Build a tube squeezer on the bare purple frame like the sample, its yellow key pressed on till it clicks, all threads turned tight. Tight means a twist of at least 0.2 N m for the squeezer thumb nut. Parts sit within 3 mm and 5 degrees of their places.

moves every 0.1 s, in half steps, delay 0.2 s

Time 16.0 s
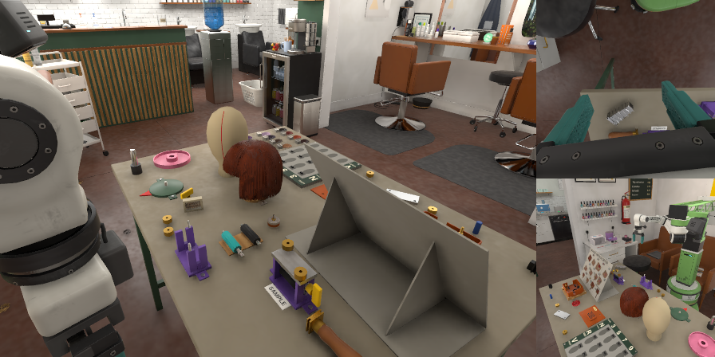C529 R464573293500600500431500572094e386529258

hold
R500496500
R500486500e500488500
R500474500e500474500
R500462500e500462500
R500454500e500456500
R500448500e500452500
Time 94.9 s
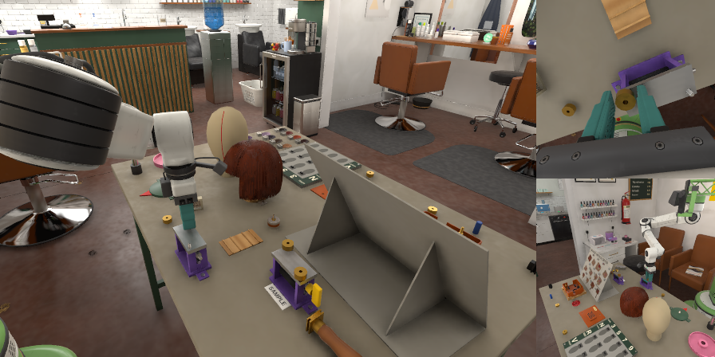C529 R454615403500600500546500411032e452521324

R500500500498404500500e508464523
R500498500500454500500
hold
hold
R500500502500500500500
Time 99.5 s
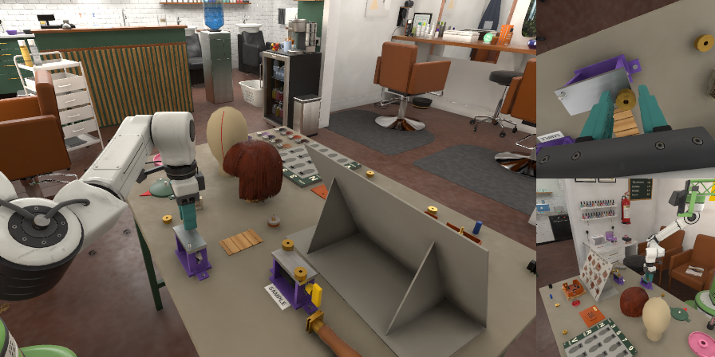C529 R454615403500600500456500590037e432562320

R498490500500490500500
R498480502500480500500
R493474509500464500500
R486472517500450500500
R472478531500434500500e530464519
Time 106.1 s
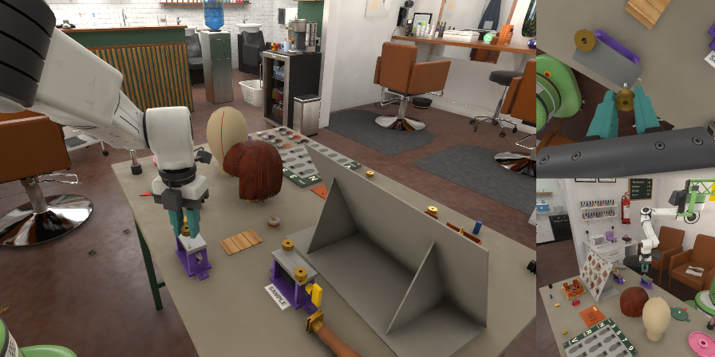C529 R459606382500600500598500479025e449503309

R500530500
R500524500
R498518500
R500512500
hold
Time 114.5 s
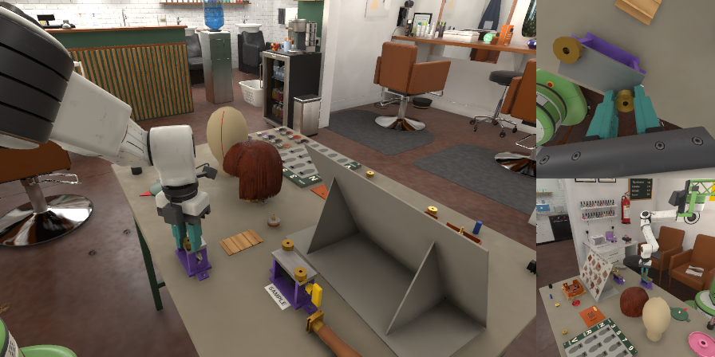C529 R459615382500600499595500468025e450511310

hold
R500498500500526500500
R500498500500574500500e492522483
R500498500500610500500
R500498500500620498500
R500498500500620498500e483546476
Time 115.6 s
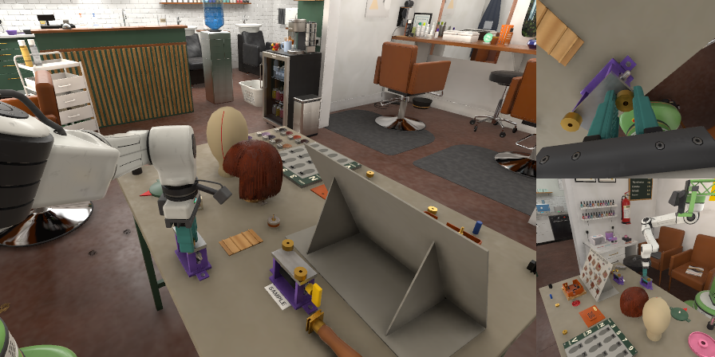C529 R459615382500600500488500401024e444527303

R500500500500620498500e475554491
R500500500500620500500
R500498500500622500500
R500498500500622498500
R500498500500622498500e467556504
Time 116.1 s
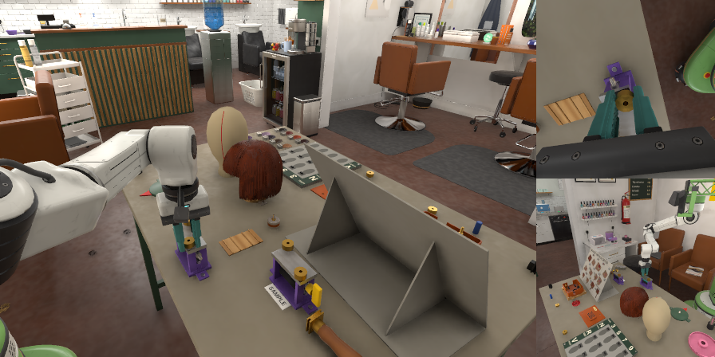C529 R459615382500600500405499468023e438541301

R500498500500622498500
R500498500500620500500
R500498500500620500500e462558518
R500498500500622498500
R500498500500622500500e459558526
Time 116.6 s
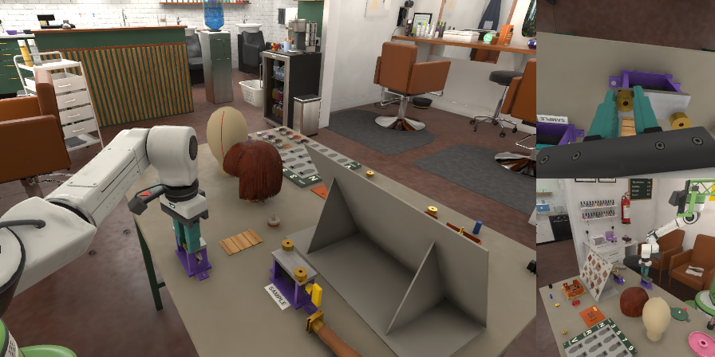C529 R459615382500600500430500571023e428557302

R500498500500620500500
R500498500500620500500
R500498500500622500500e455554541
R500498500500622500500
R500498500500594500500
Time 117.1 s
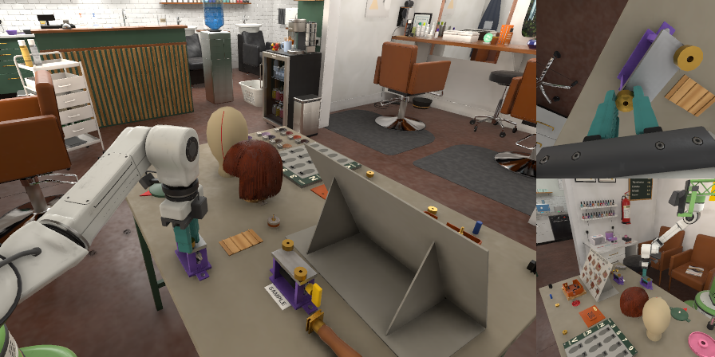C529 R459615382500600500523500597023e416573310

R500498500498546500500e486514517
hold
R500498500500500500500
hold
R500498500500500500510
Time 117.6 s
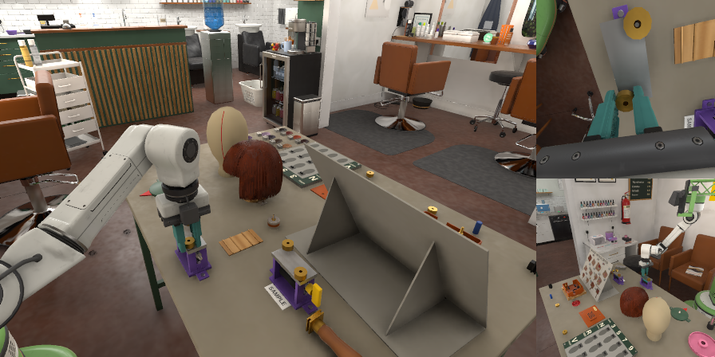C529 R459615382500600500584500554023e409581317

R500498500500500500509
hold
hold
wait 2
R498500502500472500500
R498500500500424500500e530470467
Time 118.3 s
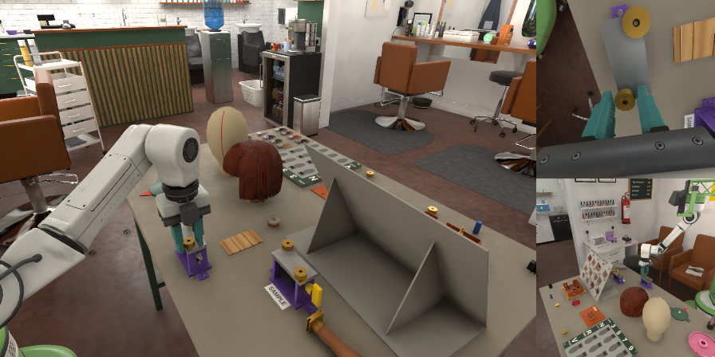C529 R460615382500600500585500553032e409581317

R500498500500390500500
R500498498500380500500e547444455
R500500500500380500500
R500500500500380500500e546440465
R498500502500378502500
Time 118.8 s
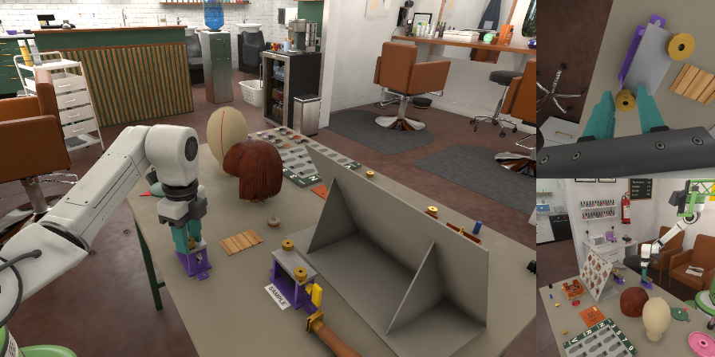C529 R459615382500600500530500595032e417572310

R498498500500378502500
R500498500500380500500e543434479
R500498500500380500500
R500498500500380502500
R500498500500378502500
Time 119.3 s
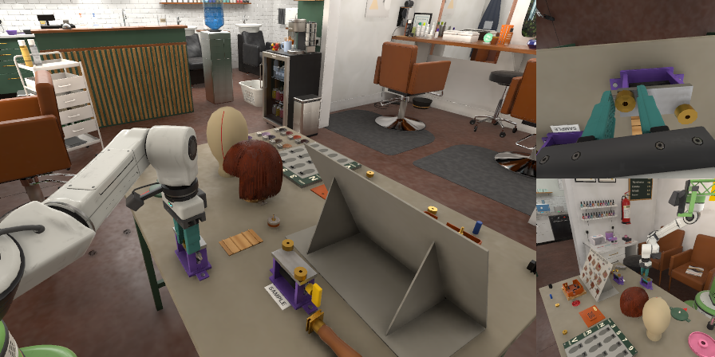C529 R459615382500600500435500576032e429556302

R500500498500378500500e533438496
R500500500500380500500
R500498500500380500500
R500498500500378500500
R500498500500378502500e527442511
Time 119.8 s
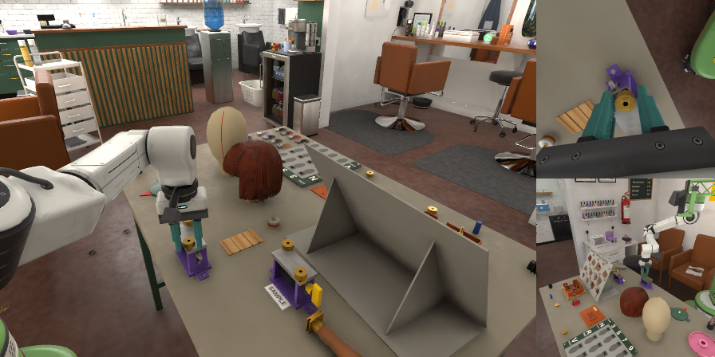C529 R459615382500600500406500465032e438540301

R500498500500380502500
R500498500500380500500
R500500500500378500500e520448516
R500500500500378500500
R500498500500380500500
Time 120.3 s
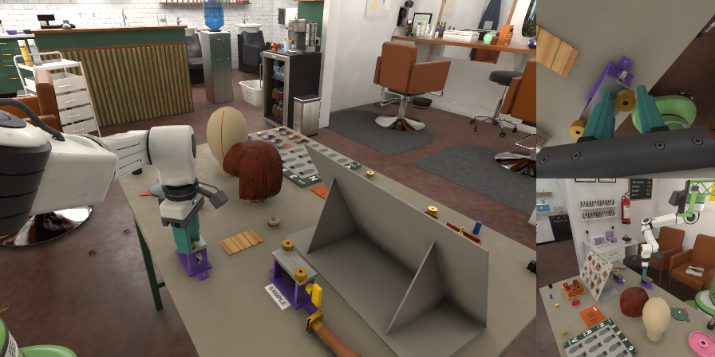C529 R459615382500600500491500400032e445525303

R498498500500380502500
R498498500500378502500e515450524
R500500500500404500500
R500500500500454500500
R500498502500488500500
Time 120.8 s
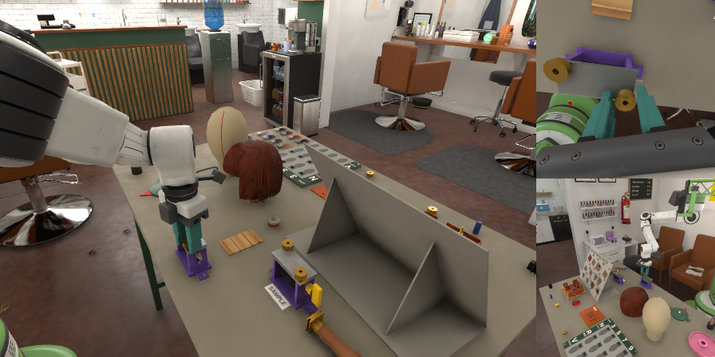C529 R459615382500600500579500439032e449512309

hold
hold
R498500500500500500468
hold
hold
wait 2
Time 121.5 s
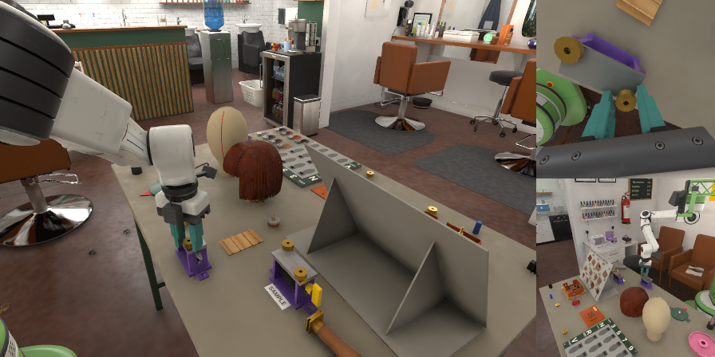C529 R459615382500600500595500468032e450510310

R500500500
hold
hold
R500500500500528500500
R500500500500576500500
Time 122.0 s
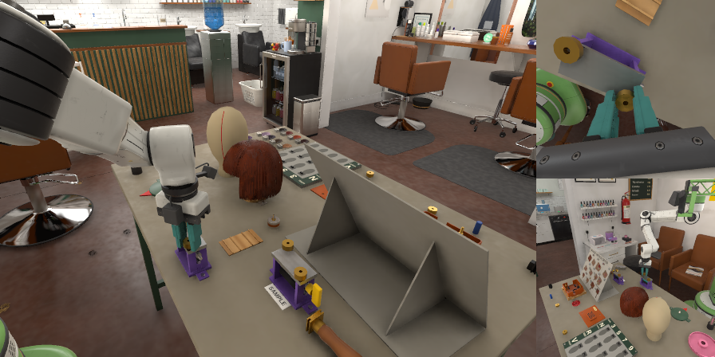C529 R459615382500600500595500468024e450510310

R500500500500608500500e488536479
R500500500500620500500
R500500500500622500500
R500500500500622498500
R500500500500620498500e480550482
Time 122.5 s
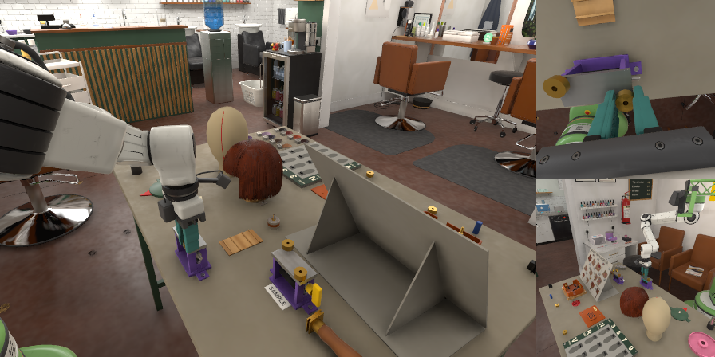C529 R459615382500600499552500415024e448517307

R500500500500620498500
R500500500500622498500e479548488
R500500500500622498500
R500500500500622498500
R500500500500622498500
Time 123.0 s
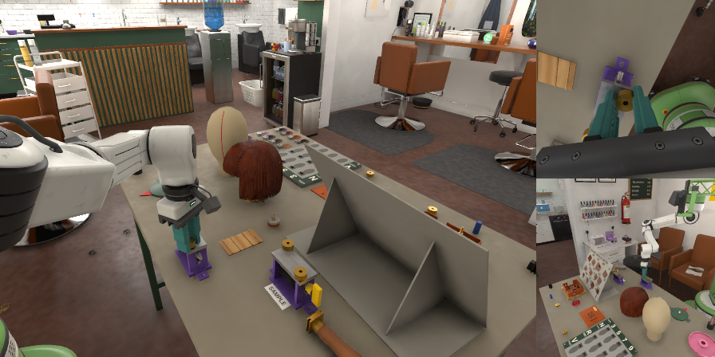C529 R459615382500600500456499410024e442531302

R500500500500620498500e470556495
R500498500500620498500
R500498500500622498500
R500498500500622498500e465560506
R500498500500622498500
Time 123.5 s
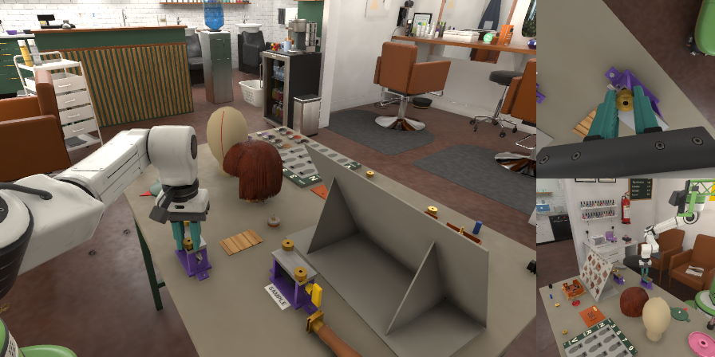C529 R459615382500600499401500512023e435547301

R500498500500620498500
R500498500500620498500e460558520
R500498500500622498500
R500498500500622498500e456558529
R500498500500622498500
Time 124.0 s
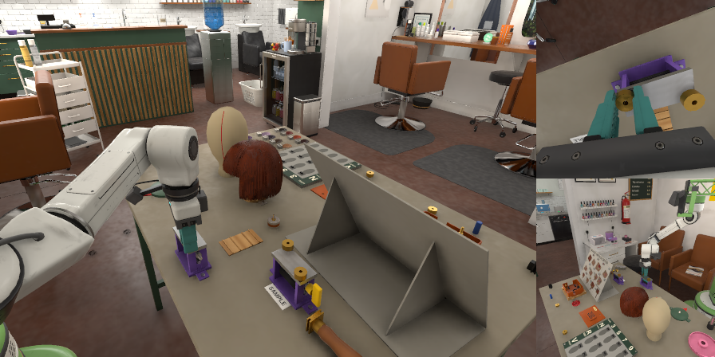C529 R459615382499600500467500595023e424563304

R500498500500620498500e455554541
R500498500500620498500
R500498500500594500500e466536536
R500498500500548500500
hold
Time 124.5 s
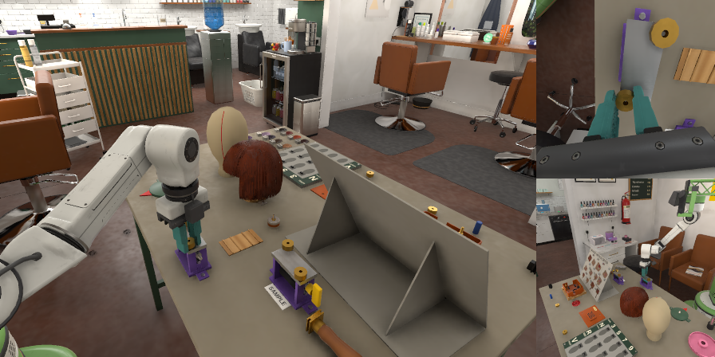C529 R459615382500600500571500570023e412578315

hold
R500498500500498500510
R500498500500498500509
hold
hold
hold
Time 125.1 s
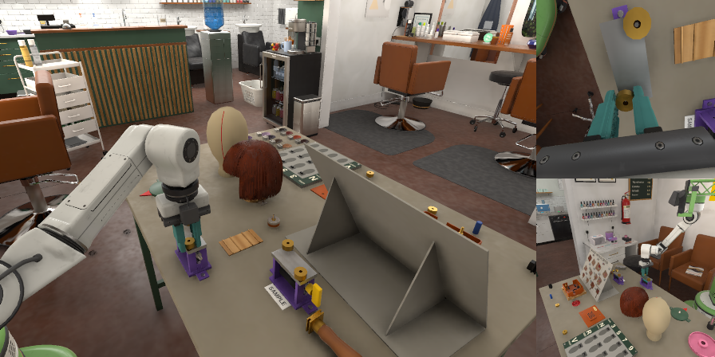C529 R459615382500600500584500554023e410581317

hold
R498500500500492500500
R498500500500450500500
R500498500500406500500e539460460
R500498500500384500500
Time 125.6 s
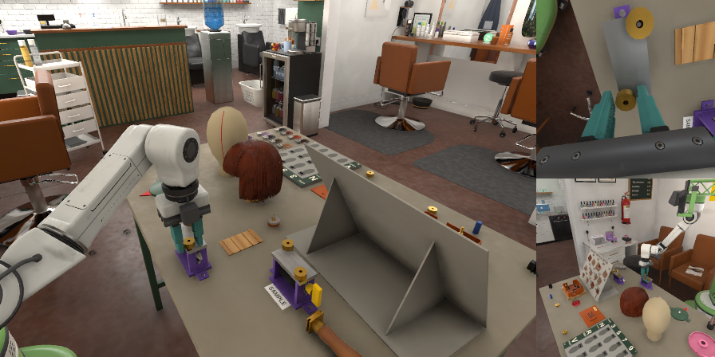C529 R459615382500600500583500556032e410580317

R500500500500378500500e547442457
R500500500500378500500
R500498500500380500500e546436467
R498498500500380502500
R500498500500378502500
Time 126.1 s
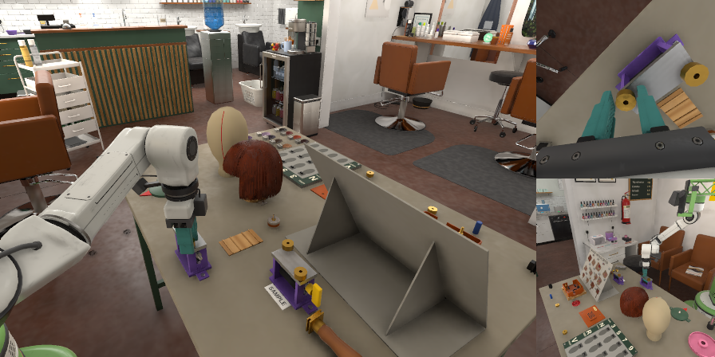C529 R459615382500600500486500599032e421567306

R500500500500378502500e540438482
R500500500500380500500
R500498500500380500500
R500498500500378500500e535436496
R500498500500378502500
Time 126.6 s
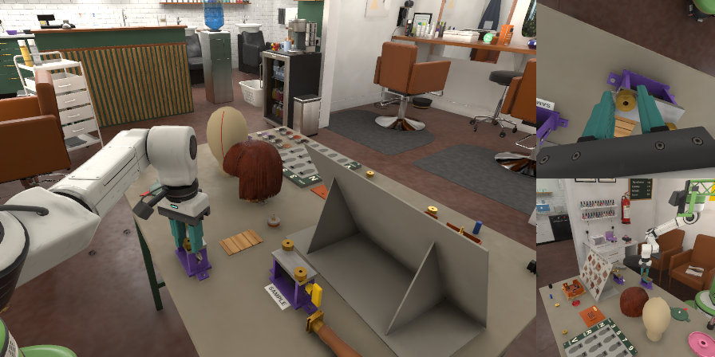C529 R459615382500600500405500531032e432551301

R500498500500380502500
R500500500502380500500
R498500500502378500500e525442507
R500498500500378500500
R500498500500380500500
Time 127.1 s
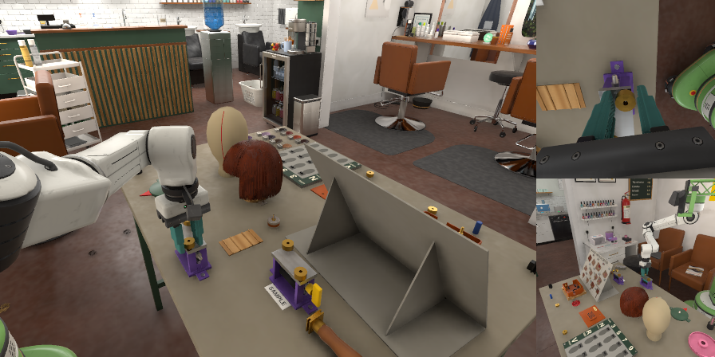C529 R459615382500600500423500436032e440535301

R500500500500380500500
R500500500500378500500
R500498502500378500500e520448522
R500498500500380500500
R500498500500380500500
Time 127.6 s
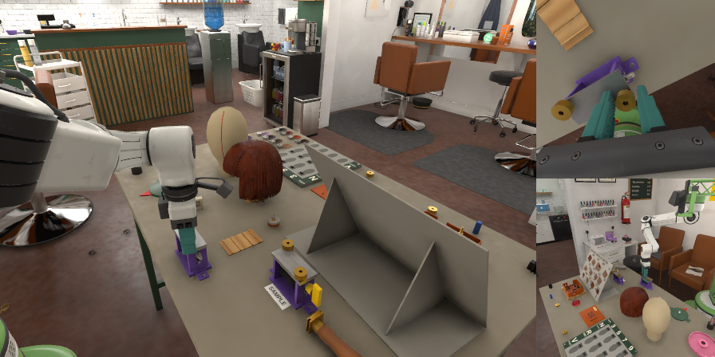C529 R459615382500600500525500403032e446521305

R500498500500386500500
R500498500500428500500e510466519
R498500500500474500500
R498500500
hold
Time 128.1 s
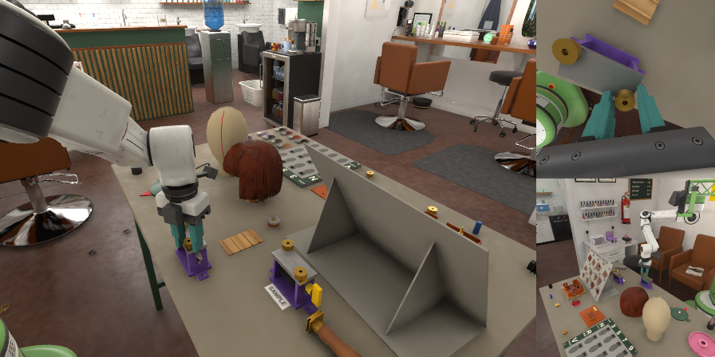C529 R459615382500600500594500467032e450509310

R500498500500500500468
hold
R500500500
hold
hold
hold
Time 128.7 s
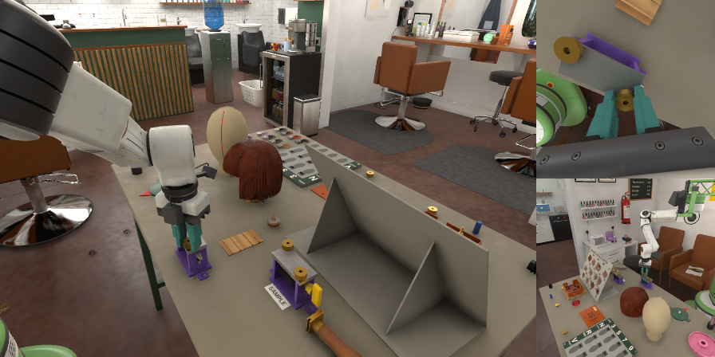C529 R459615382500600500595500468025e450509311

R500500500500508500500
R500500500500550500500
R500500500500596500500
R500500500500618500500
R500500500500620500500
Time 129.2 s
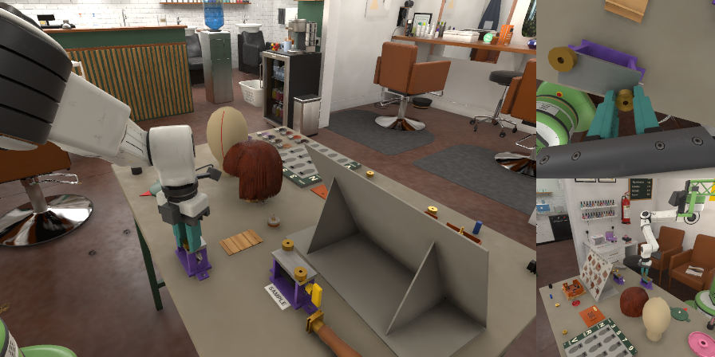C529 R459615382500600500584500445024e450511310

R500500500500620500500e484546482
R500500500500622500500
R500500500500622500500
R500500500500622500500e479550486
R500500500500622500500
